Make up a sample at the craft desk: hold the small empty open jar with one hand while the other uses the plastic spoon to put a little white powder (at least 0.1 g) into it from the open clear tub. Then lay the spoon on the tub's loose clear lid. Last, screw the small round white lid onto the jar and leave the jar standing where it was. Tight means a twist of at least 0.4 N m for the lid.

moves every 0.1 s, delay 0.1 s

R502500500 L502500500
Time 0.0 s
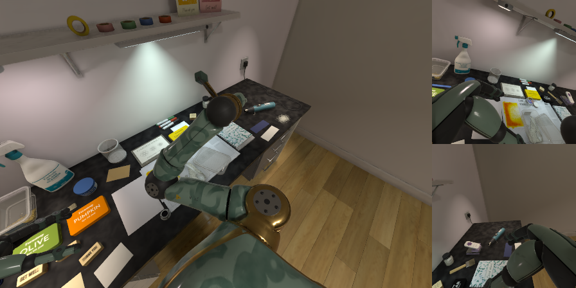C550 R508562349463562569588500547081t513490603i518589604m503590605e471575287 L435571263563547562577475441081t513510603i518411604m503411605e426552166

hold
R501501503500500502500
R501502507501501506500
R501502511502502510500
R501503516503502514500
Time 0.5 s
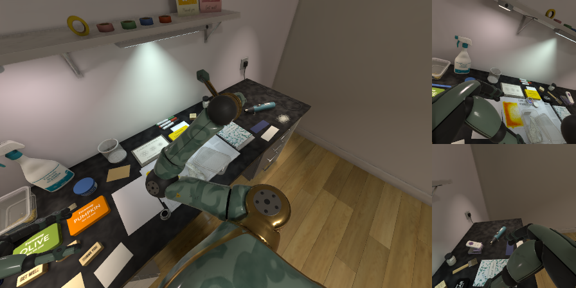C550 R508563351460559570589505546081t513490603i518589604m503590605e471575288 L435571263563547562577475441081t513510603i518411604m503411605e426552166

R501505520503502517500e502494506
R501507523503503522500e502493506
R501508525504505527500e503493508
R501510527504506531500e504492509
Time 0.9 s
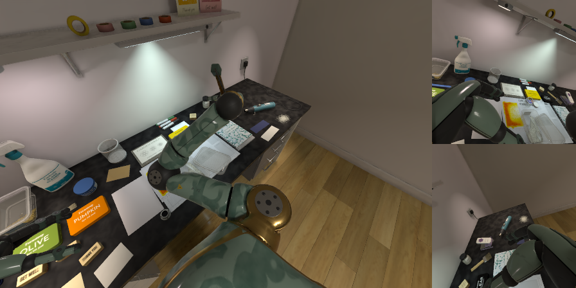C550 R507565360448542574586528543081t513490603i518589604m503590605e472572291 L435571263563547562577475441081t513510603i518411604m503411605e426552166

R500512528503507536500e505491510
R500514529502508542500e505491511
R500517529502509547500e506489511
R500519527501511551500
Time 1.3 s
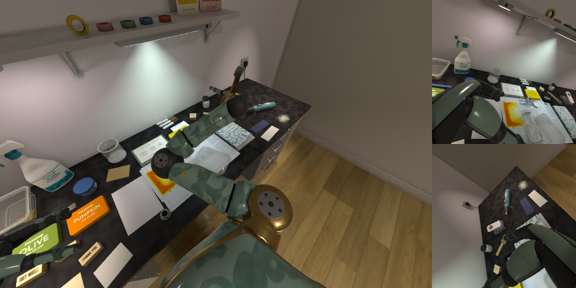C550 R506569373442507581561570537081t513490603i518589604m503590605e475568296 L435570263563547562577475441081t513510603i518411604m503411605e426552166

R500522524499513556500
R500524521497514560500
R498526518496515563500
R495528514494515566500
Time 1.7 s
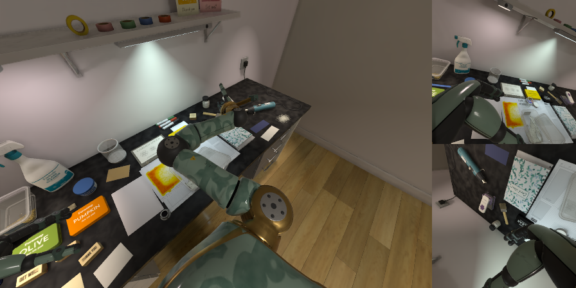C550 R506577384472469591491595530081t513490603i518589604m503590605e478563301 L435571263563547562577475441081t513510603i518411604m503411605e426552166

R493530509492516568500
R490531505490517569500
R485532500489517569500
R480531496489516569500
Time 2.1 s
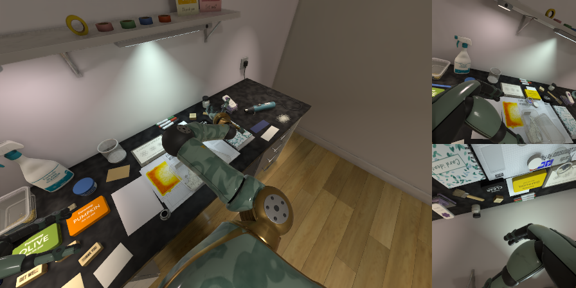C550 R504591388527481594418547533081t513490603i518589604m503590605e481557304 L435570263563547562577475441081t513510603i518411604m503411605e426552166

R476530492488516567500
R472527489486516565500
R468523487486516561500 L501500499
R466518485487515557500
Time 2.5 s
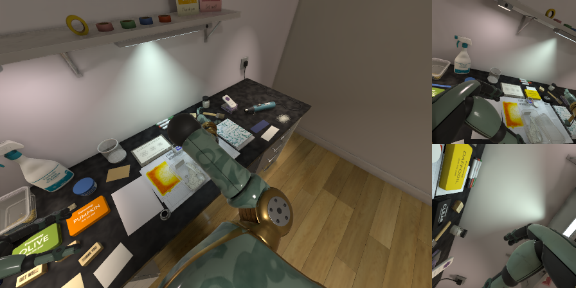C550 R493606384542537583422468554081t513490603i518589604m503590605e486551306 L435571263563547562577475441081t513510603i518411604m503411605e426552166

R466514483487514552500
R467510482487513546500
R469506483488511540500
R473502485489510534500e503495500
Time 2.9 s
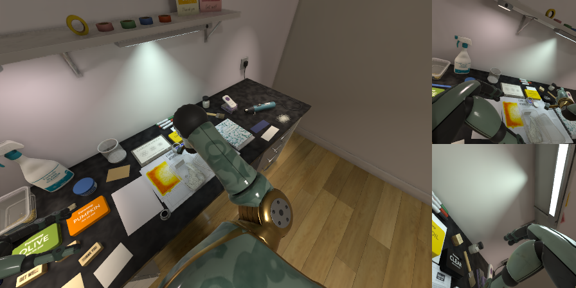C550 R477613376515575564474440576081t513490603i518589604m503590605e490546307 L435571263563547562577475441081t513510603i518411604m503411605e427552166

R478500487491508527500
R483500490494506520500
R490500493496504513500
R496500496498501506500
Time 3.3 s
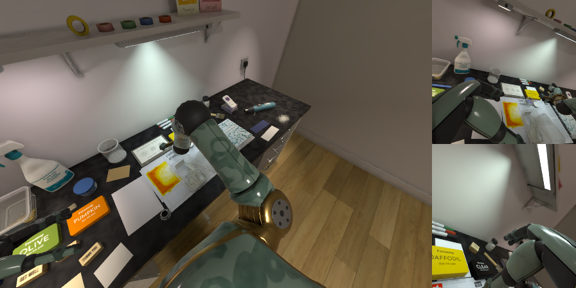C550 R467613371492584554506446584081t513490603i518589604m503590605e491544307 L435571263563547562577475441081t513510603i518411604m503411605e427552166

R500500499
hold
R502500500500500500500
hold
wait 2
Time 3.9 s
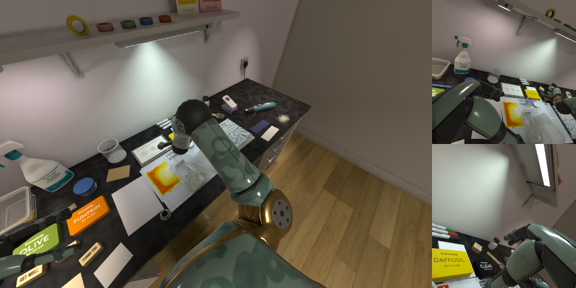C550 R466613370489584553508447585081t513490603i518589604m503590605e492543307 L435571263563547562577475441081t513510603i518411604m503411605e427552166

R502499499
R503499499
hold
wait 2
R501505500496497505500t500507501i500493501m500492500 L502507506501499500500t500495501i500505501m500505500
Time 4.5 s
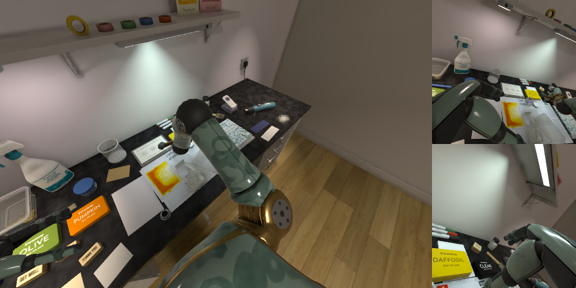C550 R467613370489584553508447585081t513490603i518589604m503590605e492543307 L435571263563547562577475441081t513510603i518411604m503411605e427552166

R501509501493495510500t500512501i500488501m500488500 L502514513502498501500
R501510502492494511500t500508501i500491501m500488500 L503521520503498501500t500496501i500505501m500505500
R501510502492494511500t500505500i500496500m500495500 L503526525504498501500t500495501m500501500e489493528
R501509501492494511500m500499500 L504529527505498501500t500487502i500507502m500503501e482510531
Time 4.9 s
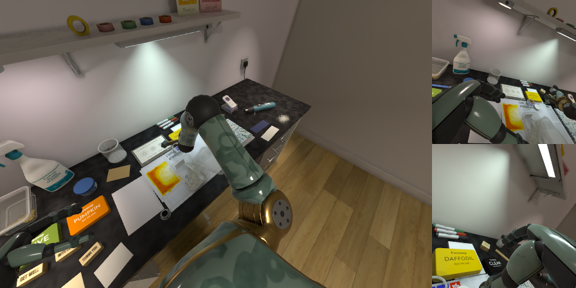C550 R466616371477586545508455589068t513499605i518579606m503579605e497543312 L435576268561545565578477442078t513506604i518416605m503415605e425549171

R501508501493494511500t500511501i500493501m500498500 L505530528505497501500t500495501i500503501m500502500
R500507501493494511500t500501500i500501500m500499500 L504531529506496501500t500490501i500507501m500504500
R500508500492494511500t500511500i500494500m500495500 L503533531507496501500t500486501i500509501m500506500
R501508499491493512500t500498499i500503499m500499500 L502535533507496501500t500506499i500496499m500499500
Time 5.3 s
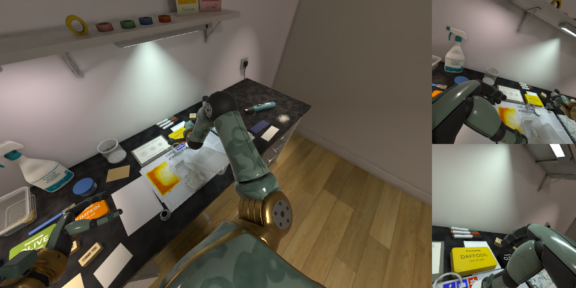C550 R465620371459585532506467594059t513505605i518575606m503577605e507545318 L437589281558541570580482443066t513498606i518421607m504418605e416559184

R501507500491493513500t500497499i500501499m500501500 L502537534507495502500m500498500
R501506500491493513500m500502500 L503537534507495502500t500513498i500492498
R501507499491493513500 L502537534507495502500
R501506498492493513500 L501538534507495502500
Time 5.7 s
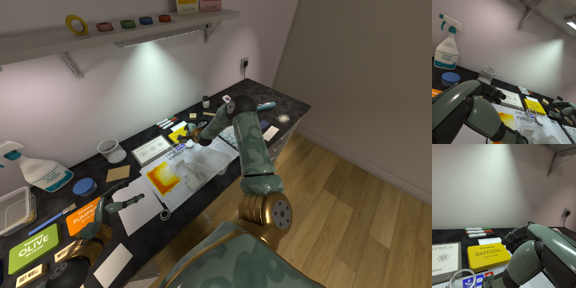C550 R464623370441579515501482598061t513503604i518577605m503576605e520551324 L438605296554534577583489446071t513501605i518418606m504418606e414579199

R501505498492493512500 L501538533507495501500
R501504497491493512500 L501537532506495501500
R501503497492494512500 L501535531506496502500
R502502498493495510500 L500531528505496502500
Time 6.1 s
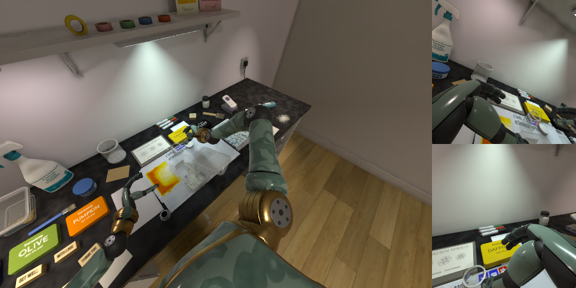C550 R463626369426568498493495600062t513502604i518577605m503577605e533562326 L439621311549527583587495450074t513504605i518417605m504418605e423599212

R502501499 L500524520504496501500e535527519
R502499498499499502500 L499516511e528519513
L498508503e515508508
Le505501505
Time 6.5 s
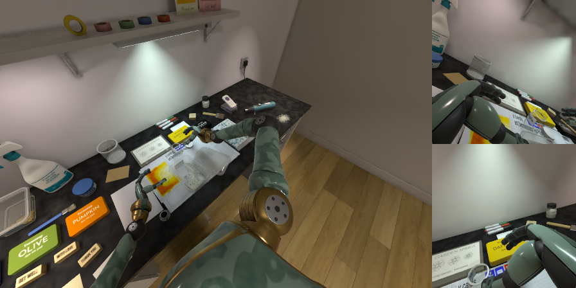C550 R464627369421560490488501599062t513502604i518577605m503577605e538569326 L439632321545522586589499454074t513504605i518417605m503418605e436611219

R499498497
L500499499
hold
hold
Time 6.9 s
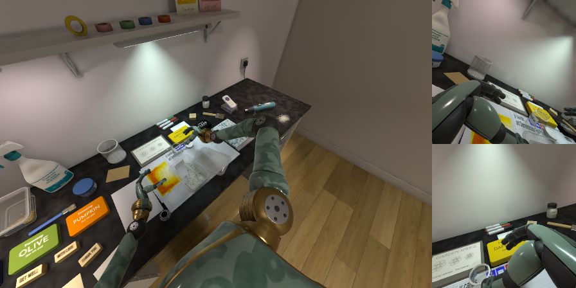C550 R463627369421560490488501599062t513502604i518577605m503577605e538569326 L439632322545523586589499454074t513504605i518417605m503418605e438612219

hold
R500498496 L500498497
R499497496 L500498496
hold
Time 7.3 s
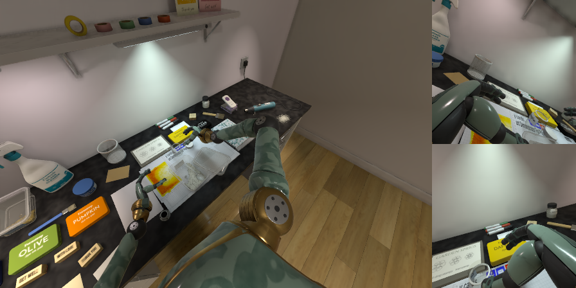C550 R463627369421560490488501599062t513502604i518577605m503577605e538569326 L439632321545523586589500454074t513504605i518417605m503418605e437611219

L501499498
hold
R501498497
R498500496t500503500i500498500
R492505496t500508501i500495501m500498500
